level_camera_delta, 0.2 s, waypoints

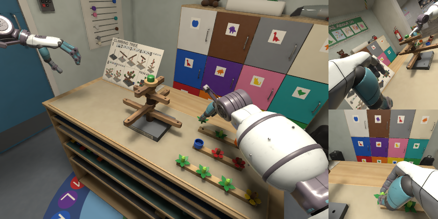R 217 466 595, -37 87 33, 66 1 75, 0, tips 22 43 152, 24 71 155, 9 55 79. L -439 329 761, 40 91 14, -86 42 -30, 74, tips 22 -11 153, 34 -105 155, 9 -105 155. Base. Camera 572, 4 59 80, 100 -7 0

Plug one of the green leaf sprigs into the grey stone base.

R440480520500466500501t501508498i501493498m500500500 L499499500499500500499t500500500i500500500m501501500 B500500500
